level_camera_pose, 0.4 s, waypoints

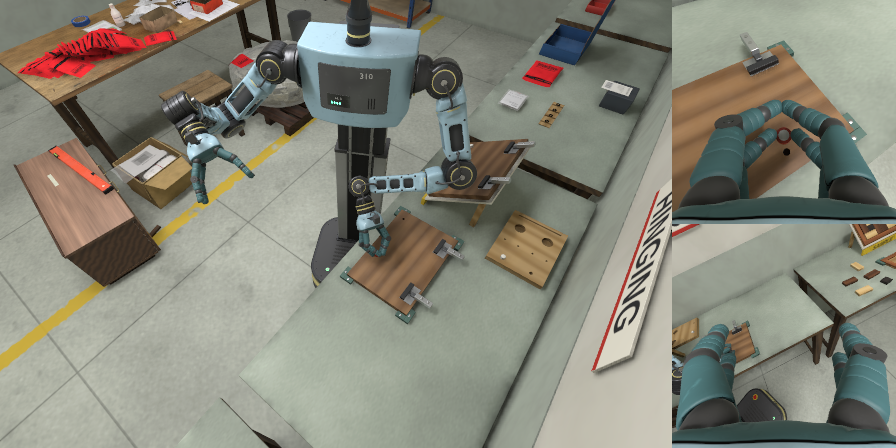R -294 653 592, 49 51 -70, -87 22 -45, 112, tips 19 -66 131, 19 66 131, -19 66 131, -19 -66 131. L 110 989 595, 27 64 -72, -94 1 -34, 0, tips 19 4 131, 19 -9 131, -19 -16 131, -19 16 131. Base. Camera 1067, -2 81 58, 100 3 0
R427663398549551430413522455112t500500500i500500500m500500500r500500500 L528747399527564428406501466000t500500500i500500500m500500500r500500500 B500500500

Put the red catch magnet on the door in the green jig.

L526750399525564428405500467000t500498499i500504498m500505498r500494498
